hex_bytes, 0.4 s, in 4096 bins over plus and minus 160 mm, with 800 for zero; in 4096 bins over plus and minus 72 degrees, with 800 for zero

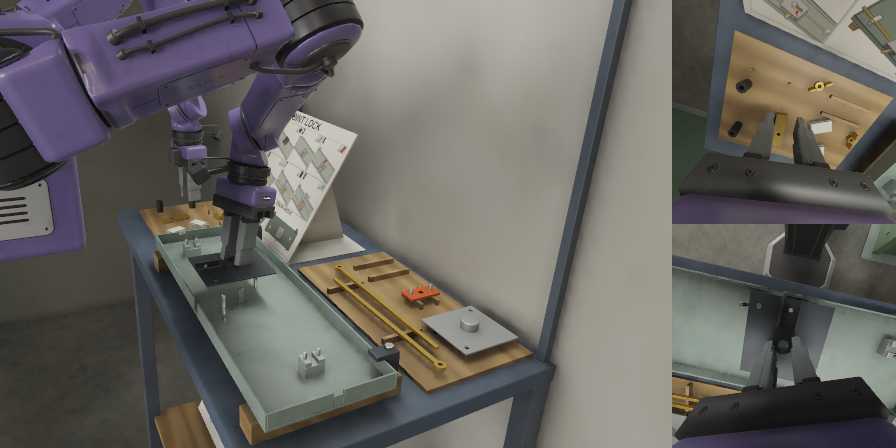R -147 374 807, -13 98 -16, -79 0 62, 24. L -330 413 1229, 0 100 -1, 63 0 -77, 29. Base. Camera 483, 2 36 93, 100 -5 0

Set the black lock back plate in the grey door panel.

84E6DB842800800800FF8800800800800800800B10800800800
